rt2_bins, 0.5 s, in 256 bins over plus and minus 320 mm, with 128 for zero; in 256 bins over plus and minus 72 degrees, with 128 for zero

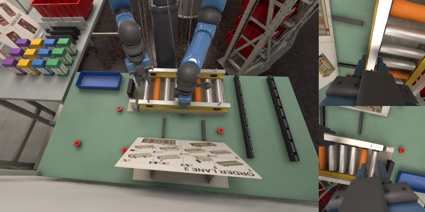R 379 -163 186, 20 4 -98, 18 -98 0, 33. L 471 8 97, 0 1 -100, -98 19 0, 33. Base. Camera 777 -104 730, -44 0 -90, 12 99 -6

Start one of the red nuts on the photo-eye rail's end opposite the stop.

0 128 128 128 128 128 128 164 142 145 144 128 128 179 116 128 128 128
